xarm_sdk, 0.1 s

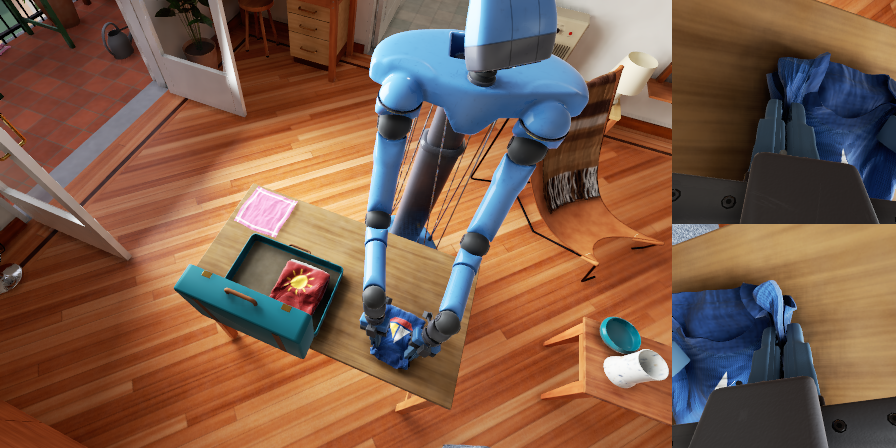R 662 -113 30, 37 21 -91, -16 -94 -29, 7. L 682 10 32, 34 -31 -89, -17 -95 27, 6. Base. Camera 998 -238 1310, -52 -8 -85, -22 97 4
right.set_servo_cartesian([661.8, -113.1, 29.7, -162.4, -18.2, -15.4])
right.set_gripper_position(62)
left.set_servo_cartesian([682.4, 10.0, 31.6, 162.9, -21.9, -3.4])
left.set_gripper_position(53)
base.move(0.0, 0.0, 0.0)

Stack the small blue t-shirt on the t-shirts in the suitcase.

right.set_servo_cartesian([655.9, -112.3, 48.8, -162.4, -20.0, -15.7])
right.set_gripper_position(53)
left.set_servo_cartesian([675.2, 10.9, 50.8, 162.7, -23.6, -2.3])
left.set_gripper_position(0)
base.move(-0.1, 0.0, 0.0)
